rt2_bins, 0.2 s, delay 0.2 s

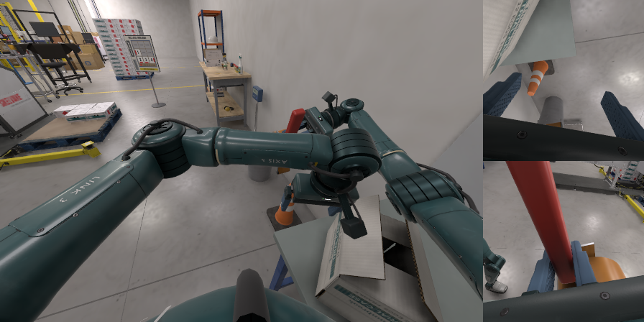R 588 -128 344, -19 92 -35, 88 32 35, 22. L 367 -152 265, 24 -1 -97, 7 100 1, 106. Base. Camera 116 4 607, 79 3 -62, 4 -100 0

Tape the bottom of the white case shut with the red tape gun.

0 127 142 127 131 142 128 254 128 128 128 128 128 128 10 128 128 128
